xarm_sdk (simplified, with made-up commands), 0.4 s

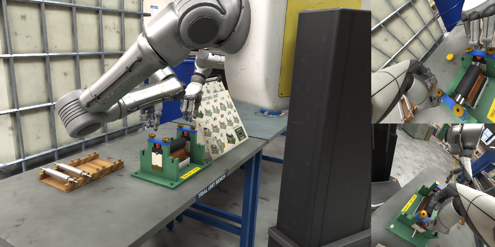R 624 -36 218, 1 1 -100, -52 85 0, 34, tips 15 26 134, 26 76 136, 7 76 135, -11 43 71. L 562 165 216, 0 -1 -100, -99 -11 1, 33, tips 15 -26 134, 26 -76 135, 7 -75 135, -11 -44 71. Base. Camera -534 568 539, 87 -43 -26, -44 -90 2
right.set_servo_cartesian([624.0, -36.2, 218.2, -179.8, 0.9, -148.6])
right.set_gripper_position(277)
right.move_thumb(14.5, 25.8, 133.9)
right.move_index(25.6, 75.6, 135.6)
right.move_middle(6.9, 76.0, 135.0)
right.move_ring(-10.6, 43.2, 71.2)
left.set_servo_cartesian([562.2, 164.8, 216.2, 179.7, -0.8, -83.9])
left.set_gripper_position(273)
left.move_thumb(14.6, -26.1, 133.8)
left.move_index(25.9, -75.8, 135.5)
left.move_middle(6.8, -75.3, 134.8)
left.move_ring(-10.8, -43.7, 71.0)
base.move(0.0, 0.0, 0.0)

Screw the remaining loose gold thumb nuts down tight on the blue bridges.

right.set_servo_cartesian([613.9, -36.9, 203.6, -180.0, 0.1, -112.7])
right.set_gripper_position(275)
right.move_thumb(14.6, 26.3, 133.9)
right.move_index(25.6, 75.1, 135.6)
right.move_middle(6.9, 75.4, 135.0)
right.move_ring(-10.6, 43.3, 70.9)
left.set_servo_cartesian([566.4, 167.6, 192.2, 180.3, 0.4, -63.9])
left.set_gripper_position(269)
left.move_thumb(14.6, -25.9, 133.7)
left.move_middle(6.8, -75.2, 134.8)
left.move_ring(-10.8, -43.7, 70.2)
